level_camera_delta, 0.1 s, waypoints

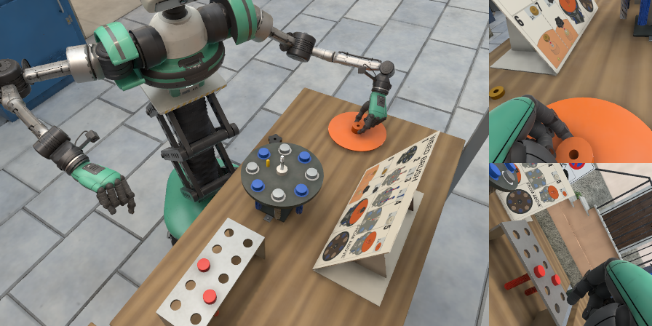R -341 714 483, 20 87 -44, 92 -32 -21, 27, tips 15 18 124, 15 76 125, 7 44 74, -10 40 66, -21 39 60. L 374 936 969, -45 89 -4, -7 0 100, 20, tips 14 -22 124, 14 -71 125, 6 -44 65, -9 -40 58, -21 -40 53. Base. Camera 966, -4 76 65, 100 5 0

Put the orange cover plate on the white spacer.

R500500501501500500501t500500500i500501500m500500499r500500500l500500500 L473423471500485499485t502484496i502516496m500499497r499499499l500500499 B500501500
